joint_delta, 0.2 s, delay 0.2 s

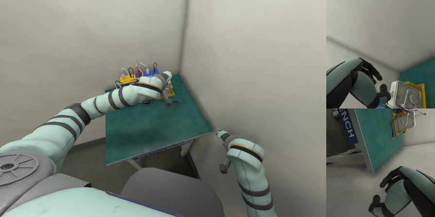R joints 2 15 -24 139 29 -117 20, 357 -197 869, 18 -49 -85, 83 54 -14, 12, tips 15 22 90, 15 57 92, 5 37 62. L joints 48 40 -44 120 35 -95 73, 540 113 989, 47 13 -87, -85 32 -41, 5, tips 15 -27 90, 15 -52 92, 5 -37 63. Torso joints 264. Base. Head 14 49. Camera 121 19 1381, 56 16 -81, 24 -97 -2

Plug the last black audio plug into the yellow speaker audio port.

R501499501501501498500501t500500500i500499500m500500500 L460446531495497488615499t500500500i500500500m500500500 B500500500
